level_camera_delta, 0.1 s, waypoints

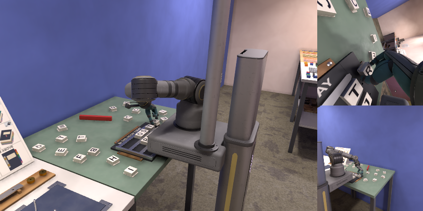R -4 553 1226, 31 94 -15, 45 0 89, 19, tips 13 17 104, 13 61 105, 6 37 56. Base. Camera 587, 1 35 93, 100 -3 0

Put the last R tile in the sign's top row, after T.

R498509497501500501502t500498500i500501500m500500501 B501500500
